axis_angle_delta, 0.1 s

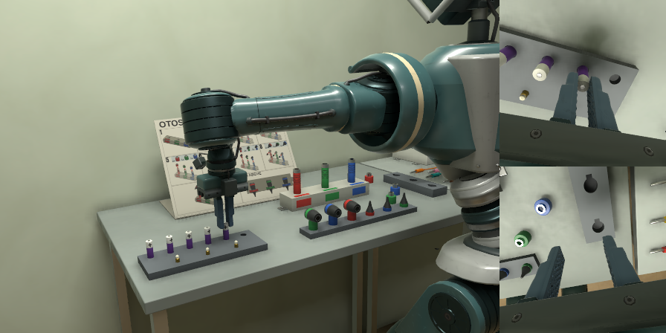R 389 -250 956, 0 0 -100, 1 -100 0, 46. L 356 415 859, 0 0 -100, 6 -100 0, 13. Base. Camera -587 796 1248, 87 -42 -24, -44 -89 -5

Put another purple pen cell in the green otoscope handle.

right position: 0.0 0.0 0.0
left position: 0.5 -1.4 2.8; rotation: -0.38 -0.91 0.18 0.1; gripper: 0.9
base: 0.0 0.0 0.0
